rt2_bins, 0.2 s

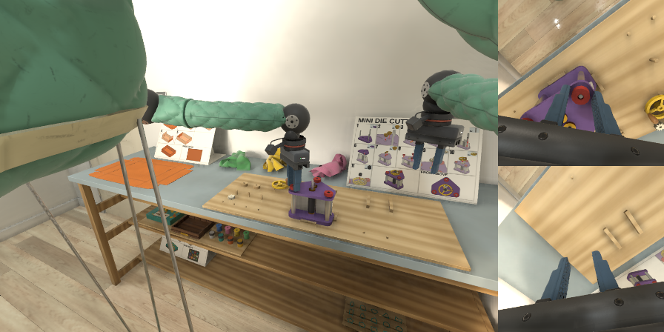R 687 -567 192, 0 0 -100, 51 86 0, 34. L 599 -216 125, 0 -1 -100, 76 64 -1, 33. Base. Camera -77 -389 458, 84 41 -36, 42 -91 -5

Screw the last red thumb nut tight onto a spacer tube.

0 128 128 128 128 128 128 177 128 128 128 128 128 218 178 128 128 128
